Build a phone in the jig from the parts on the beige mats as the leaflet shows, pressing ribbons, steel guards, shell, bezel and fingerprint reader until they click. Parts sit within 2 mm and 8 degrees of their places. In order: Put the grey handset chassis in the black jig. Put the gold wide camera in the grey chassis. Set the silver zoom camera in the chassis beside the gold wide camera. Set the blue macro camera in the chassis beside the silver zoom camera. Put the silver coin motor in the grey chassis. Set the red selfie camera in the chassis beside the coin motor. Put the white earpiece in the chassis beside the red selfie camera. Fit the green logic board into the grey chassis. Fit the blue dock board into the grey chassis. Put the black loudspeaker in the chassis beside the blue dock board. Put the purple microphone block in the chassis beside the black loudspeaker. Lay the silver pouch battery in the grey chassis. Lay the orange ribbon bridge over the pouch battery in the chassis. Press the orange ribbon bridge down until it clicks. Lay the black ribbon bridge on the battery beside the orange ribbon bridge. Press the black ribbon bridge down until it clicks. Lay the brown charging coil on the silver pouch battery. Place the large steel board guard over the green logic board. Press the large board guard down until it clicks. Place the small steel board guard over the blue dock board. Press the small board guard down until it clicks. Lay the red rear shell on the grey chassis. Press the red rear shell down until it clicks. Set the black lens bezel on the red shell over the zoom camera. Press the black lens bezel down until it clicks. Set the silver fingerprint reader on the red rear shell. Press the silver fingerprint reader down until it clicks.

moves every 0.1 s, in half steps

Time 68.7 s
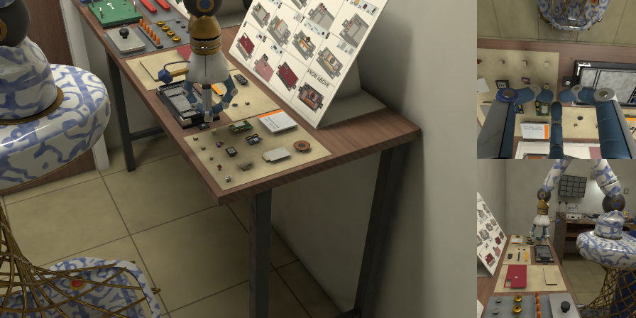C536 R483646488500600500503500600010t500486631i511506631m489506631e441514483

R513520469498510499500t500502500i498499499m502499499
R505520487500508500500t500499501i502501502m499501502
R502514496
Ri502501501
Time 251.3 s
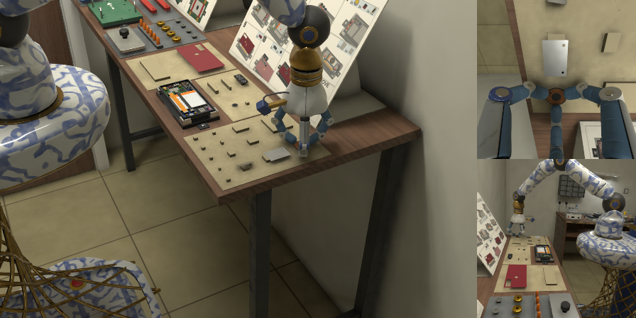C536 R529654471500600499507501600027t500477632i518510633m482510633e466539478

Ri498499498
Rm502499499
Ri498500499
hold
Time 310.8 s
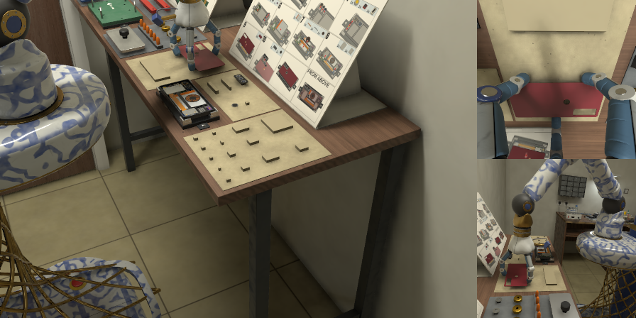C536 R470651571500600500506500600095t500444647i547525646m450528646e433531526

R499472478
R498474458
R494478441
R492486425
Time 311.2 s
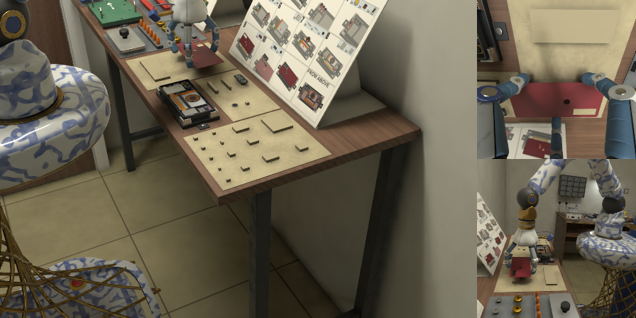C536 R469645563500600500506500600095t500444647i547525646m450529646e432524520

R494492415i493502500m510494500
R495496404
R493496399
R491498398498502499500
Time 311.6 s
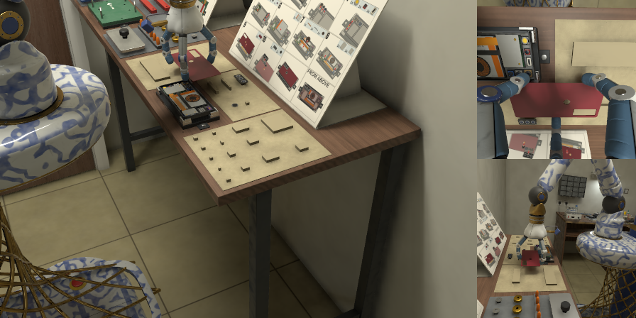C536 R468644546500600500506500600095t500444647i547525646m450528646e431517509

R492500401i494498500
R493500404497500501500
R495500409e496482464
R496502422
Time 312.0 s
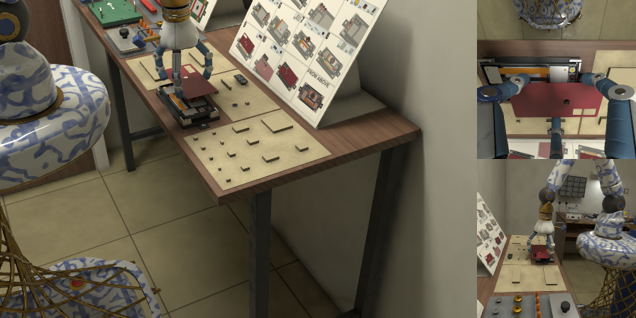C536 R466644523500600500506500600095t500444647i547524646m450528646e430512500

R495504439
R496506457
R498506473i494501500
R498504488
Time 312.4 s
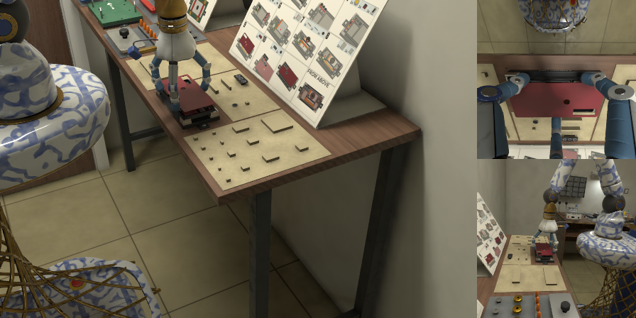C536 R465645513500600499506501600095t500444647i547524646m450528646e431511496

R500502496
hold
hold
hold
R500504500500502500500
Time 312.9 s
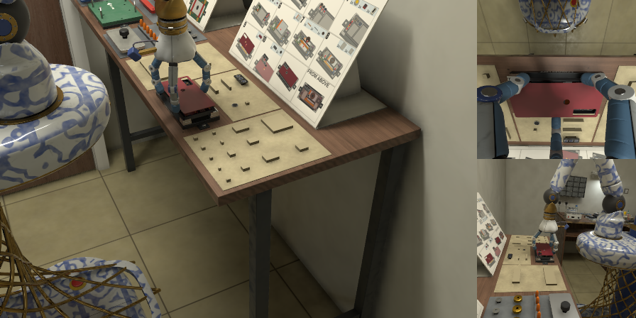C536 R465646513500600499506501600095t500444647i547524646m450528646e431511496

R500508500
R500510500
R500506500
hold
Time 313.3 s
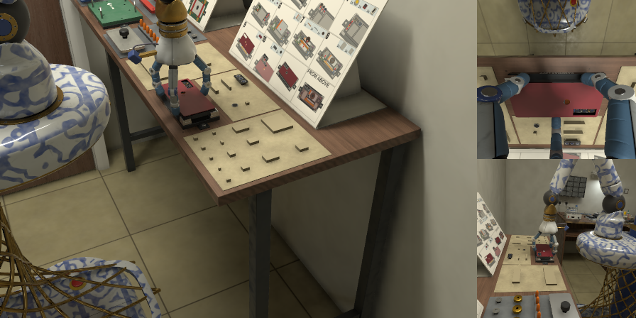C536 R465647513500600499507501600094t500444647i546524646m450528646e432512497

hold
Ri493502500m510494500
R500498500
R500500500
R500502500
hold
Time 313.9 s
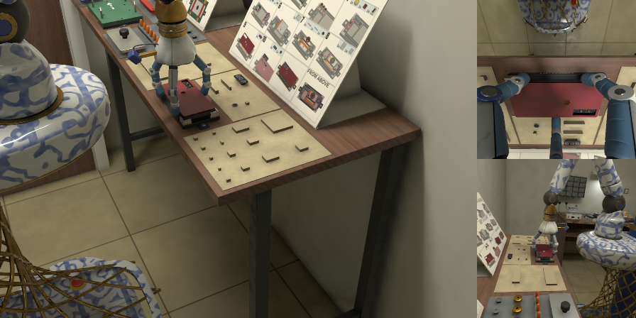C536 R465647513500600499507501600095t500444647i546525646m449528646e432512497

hold
Rt500501500i497501500m505497500
Rt500499500i500499500m501500500
Ri501501500m499500500
Rt500498500i501501500m499501500
Rt500498500i502502500m498501500
Rt500497500i502502500m498501500
Rt500495500i507506500m497502500
Ri506506500m498501500
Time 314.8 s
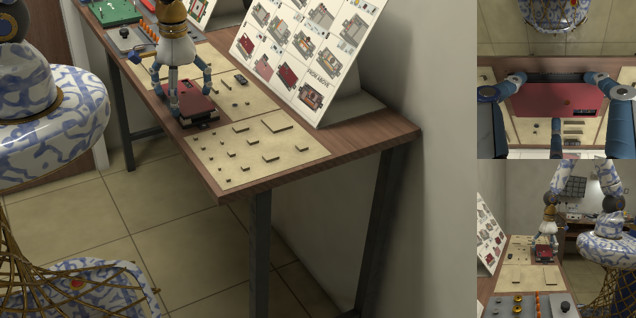C536 R465648513500600499507501600106t500439647i552528647m446531646e432512497

Rt500498500i504504500m500501500
hold
hold
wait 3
R500488500
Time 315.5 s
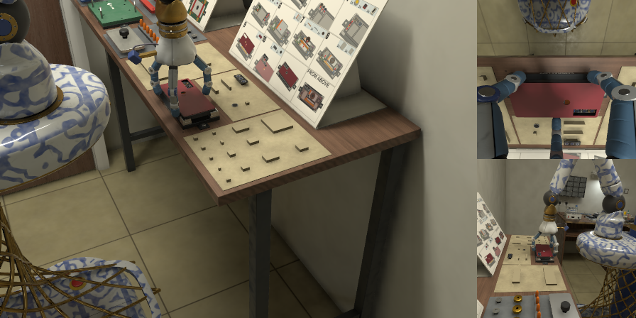C536 R465647513500600499507501600108t500438647i554530647m446531646e432512497

R498476499
R498480499
Rt500505499i497499500m503498500
R504500502t500510499i492496500m508495500
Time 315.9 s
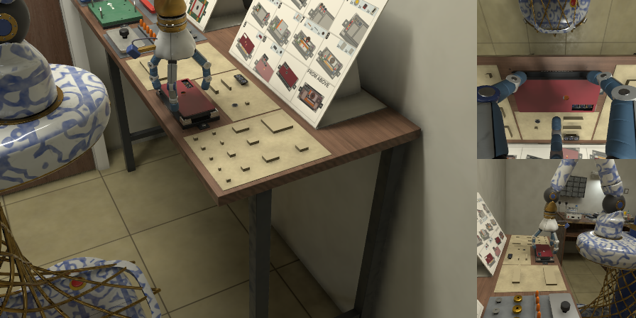C536 R465644513500600499507501600104t500441647i553530647m447530646e430510495

Rt500512500i489494500m511493500
R504500502i489494500m511494500
Ri489494498m511494498
R504500502t500503500i489494494m511494494
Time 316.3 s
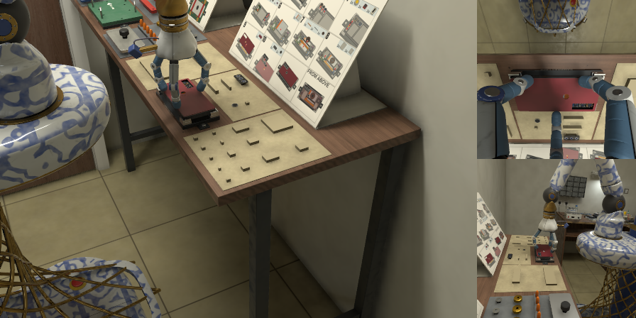C536 R466644513500600499507501600080t500451647i541523646m459523646e430511495

R504500502t500504500i490494490m508495493
R504500502t500509495i495497494m505497494
Rt500512490i496498494m504498494
R502498501t500510491i498499498m502499498
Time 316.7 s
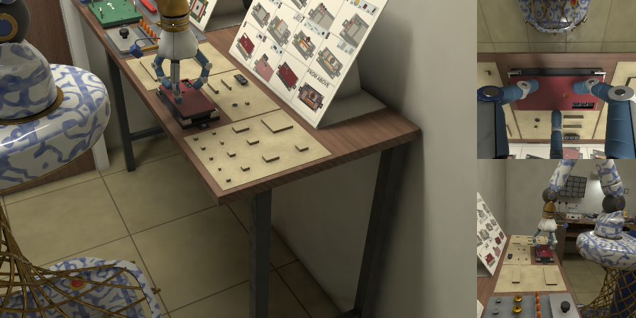C536 R466644513500600499507501600056t500463640i530517636m469518637e431511496

Rt500503501i494497496m506497496
Rt500497503i500500499m501499499
R500500500t500501498m500500499
Rt500503496i500500499m501500499
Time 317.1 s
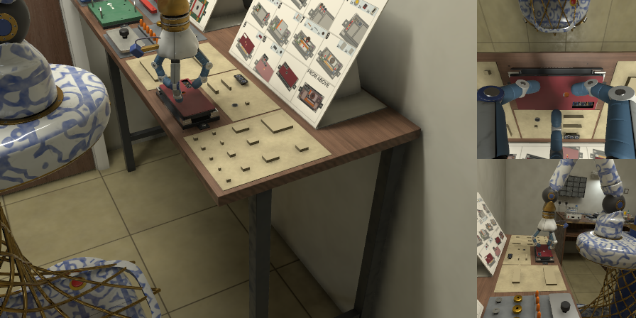C536 R466644513500600499507501600052t500464639i529517635m471516635e431511496

Rt500505497i495497498m505497498
Rt500501497i501500500m499500500
Ri502501501m498501501
R500502500
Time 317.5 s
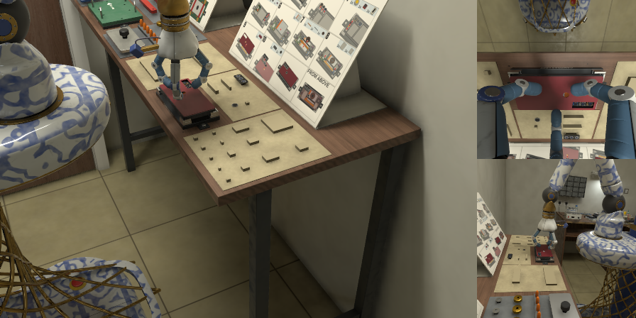C536 R466644513500600499507501600050t500466635i528516634m472516635e431511496

R500504500
R500506500
R500506500
R500506500
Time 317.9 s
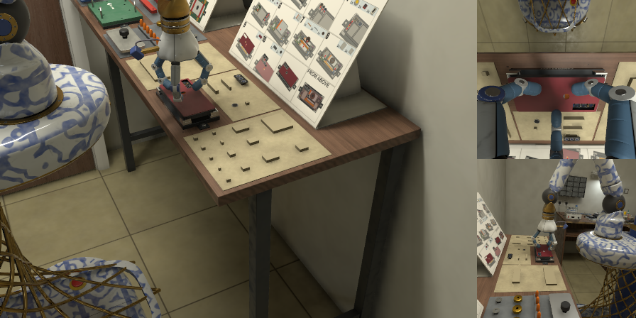C536 R466646513500600499507501600051t500466635i529517635m471517635e431511496

R500508500
R500508500
R500508500
R500508500
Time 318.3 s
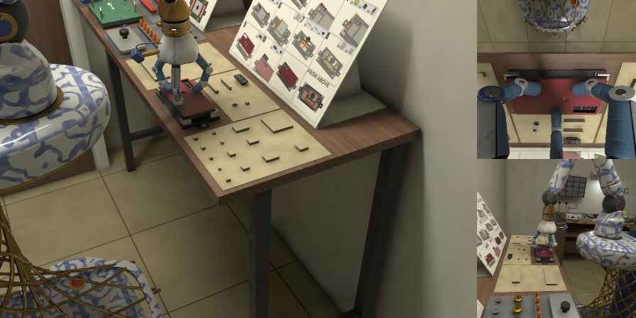C536 R467647513500600499507501600051t500466635i529517635m471517635e433512497

R500510500
R500510500
R500508500
R500512500t500500499
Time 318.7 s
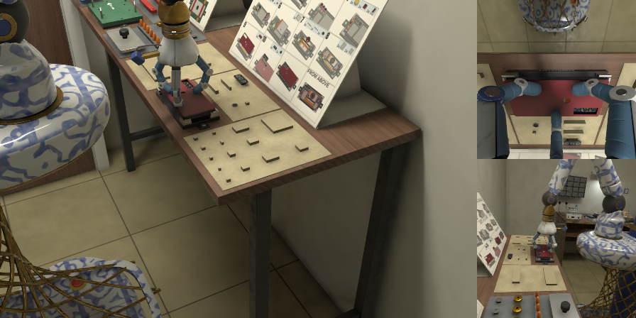C536 R467648513500600499507501600051t500466634i529517634m471516634e434513497

R500516500m499501501
R500518500t500501500i500501502
R500520500
R500524500
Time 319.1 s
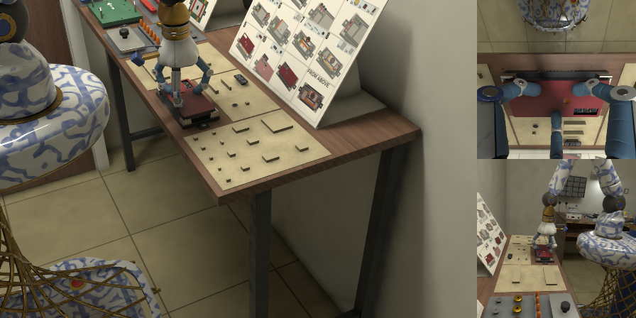C536 R466649513500600500507500600051t500466633i529517633m471517633e434513497

R500526500i500501503m499501503
Rt500501502i500501504
Rm498501504
Rt500501503i501501505m498501505
hold
Ri501501506
R500520500m498502505
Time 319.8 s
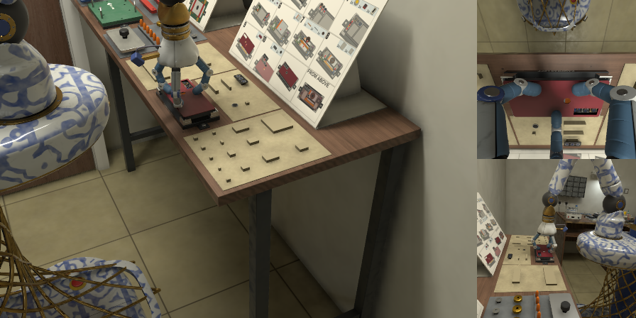C536 R466649513500600500507500600051t500466634i529517633m471517634e434513497

R500514500
R500504500m497502505
R501494498t500501500
R501490498t500500501i502502504
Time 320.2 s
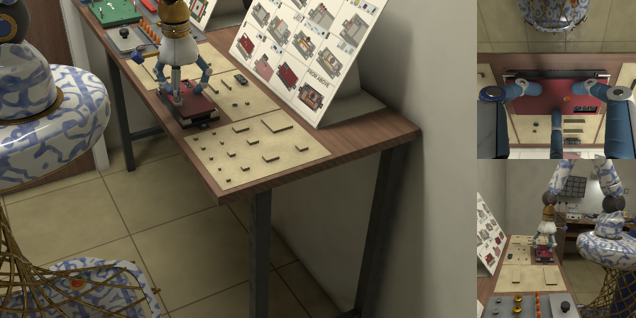C536 R467647513500600500507500600052t500467635i530517638m470518638e433513496

R500490500t500499500i502502502
R500492500i500500498m501500498
Ri499499496m502499496
hold
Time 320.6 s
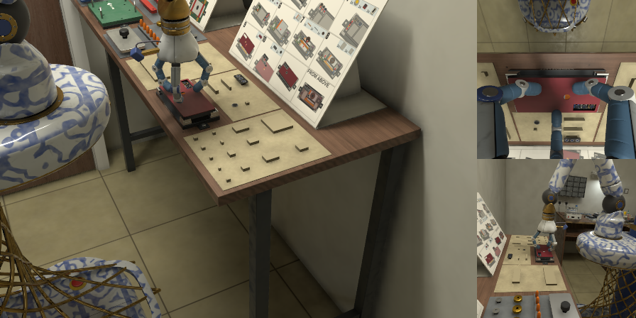C536 R467646513500600499507501600052t500466635i530517636m470517636e432512496

hold
R503492503500514500500
R506486507500528500500
R517484516500536500500
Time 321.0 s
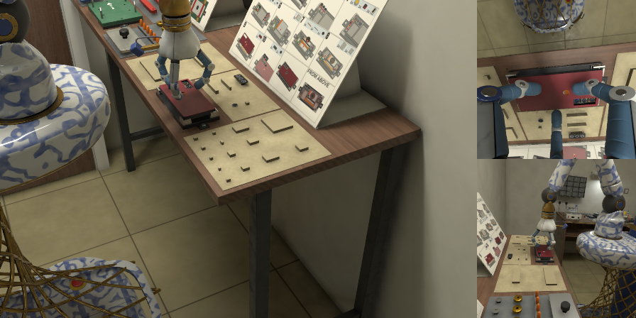C536 R467644514500600499520501598052t500466635i530517635m471517635e431511496

R532486527500536500500t500501499i498498498m502498498
R547490537500536500500t500507497i496497497m504497497
R557494546501536498500t500509498i496498498m504497498
R563498552501536498500t500502498i496498499m504498499
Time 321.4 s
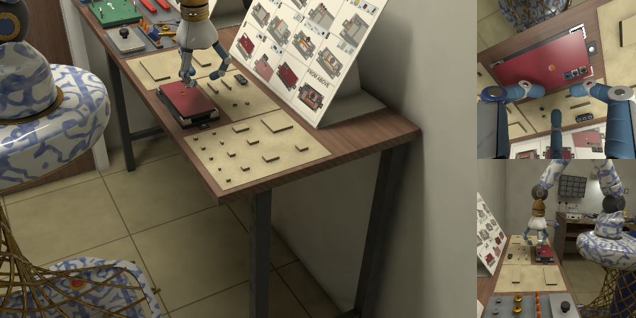C536 R478642523500600499545501589042t500473633i526515633m474515632e433514501

R565500556500536500500t500499500i495498500m504498500
R567502557500536500500
R568504555501534498500t500501500
R564508553501534498500t500503499i499499499
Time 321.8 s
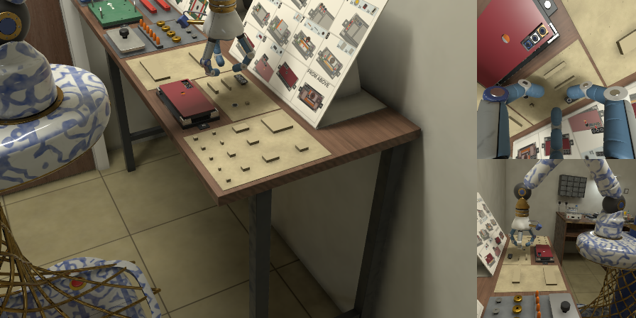C536 R492643534500600499566501575037t500472633i522513633m477513632e439522510

R560514549501536498500t500505498i497498498m503498498
R546522539503536499500t500501500i499499500m501500500e520544539
R532528527501534498500t500501500i497498499m503498499e515538532
R516528513501534498500t500500501i501501501m499501501e508526523
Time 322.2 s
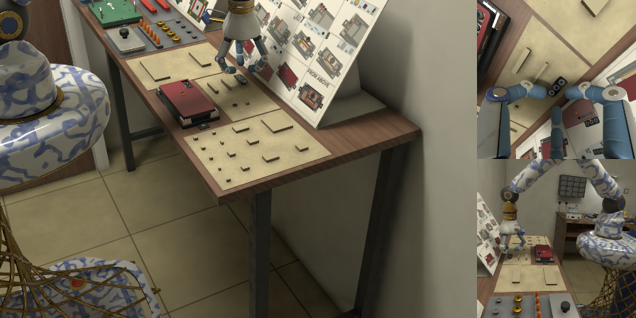C536 R500647541499600499582501558033t500474632i520512632m479512632e444531518

R505522504501534498500
R500512500501522498500i502501501
hold
hold
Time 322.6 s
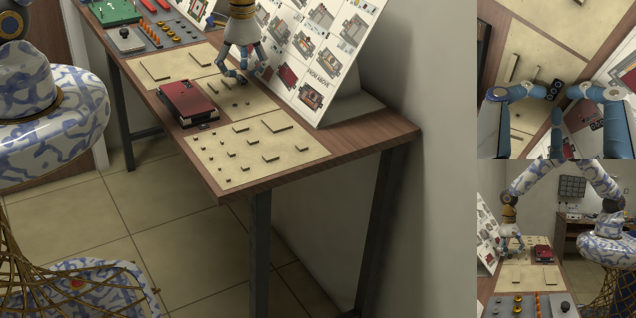C536 R501650542500600499590500544034t500475633i521512633m478513632e444534520

hold
hold
R500504500
R500510500
R500514500
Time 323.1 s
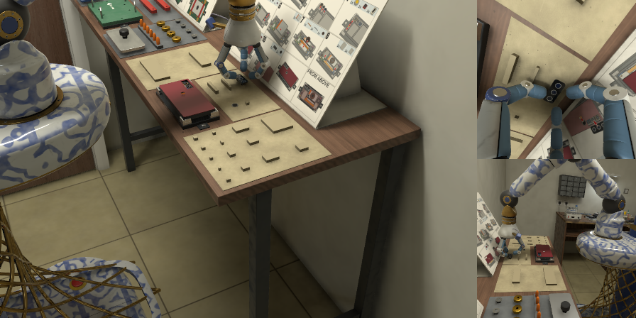C536 R501651542500600499590500544034t500475633i521512633m478513632e445534520

R500512500
R500510500
R500506500
R500504500
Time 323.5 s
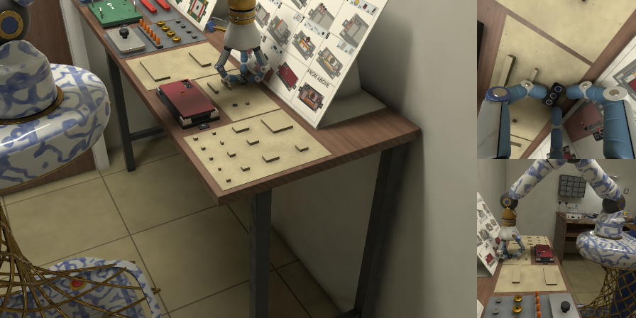C536 R501653542500600499590500544034t500475633i521512633m478513632e445536521

hold
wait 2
Rt500506500i496497500m504497500
hold
Rm504497500
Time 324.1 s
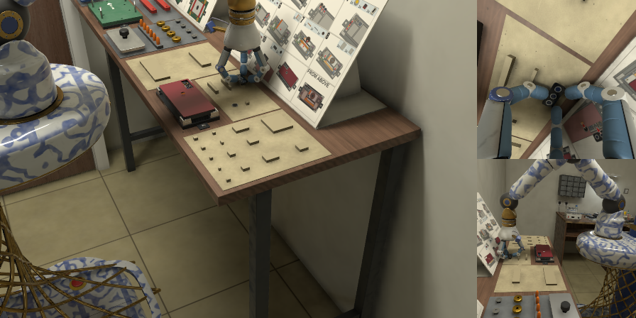C536 R501653542500600499590500544027t500479633i519511633m481511633e445536521

Rt500500499i498499499m502499499
Ri498499498m502499498
Rt500501499i497499498m502499498
hold
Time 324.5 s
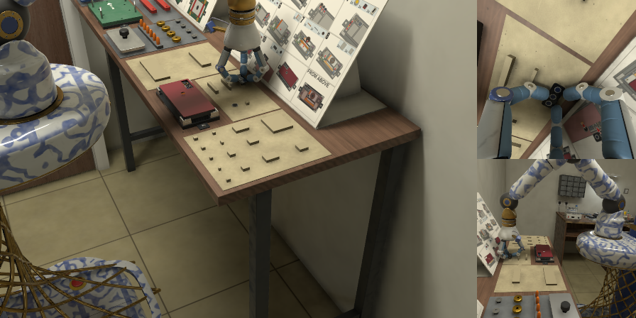C536 R501653542500600499590500544024t500479632i517510631m483510631e445536521

hold
R500492500i499499500
R498484499t500502499
R491476496
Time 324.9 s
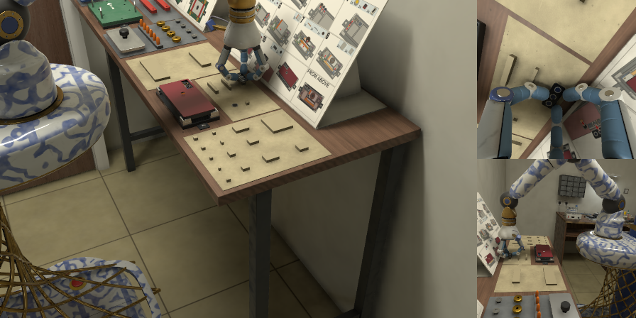C536 R501652542500600499590500544024t500479632i516510632m483510631e445535520

R482472492m502499500
R467474486
R452478480
R435484475i498498499
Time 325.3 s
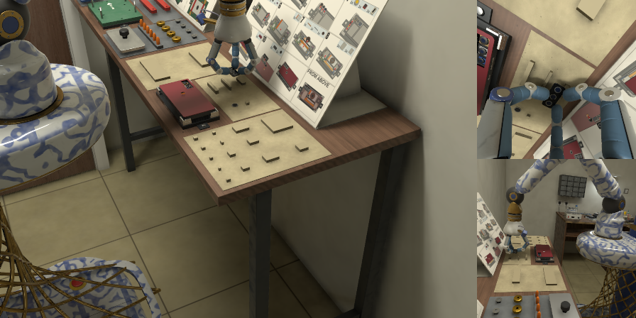C536 R496647540501600499590500544023t500479632i516510632m484510632e440528518

R425490471
R422496469
R424500468
R434502472
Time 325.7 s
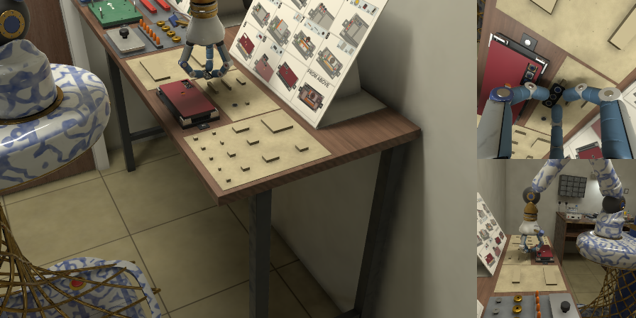C536 R479646533501600499590500544023t500479632i516510632m484510632e432519513

R447504477
R462506486
R477506493
R489504495
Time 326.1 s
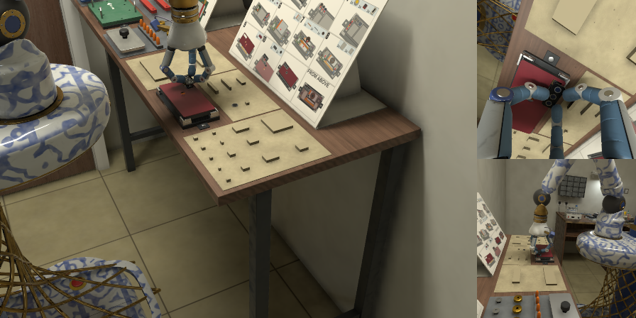C536 R470647529501600499590500544023t500479632i516510632m484510632e428517512

hold
hold
hold
hold
R499504502502500501500
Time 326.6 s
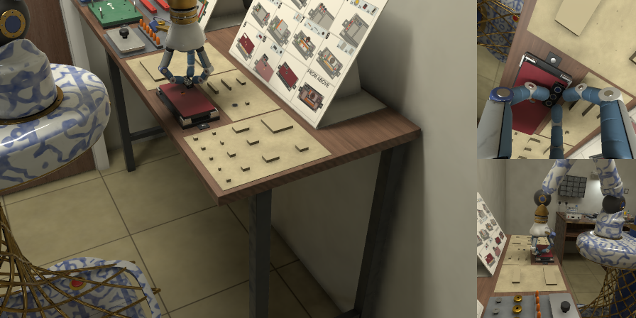C536 R470647529500600499590500544023t500479632i516510632m484510632e428516512

R497508501
R497510501
hold
R500502500
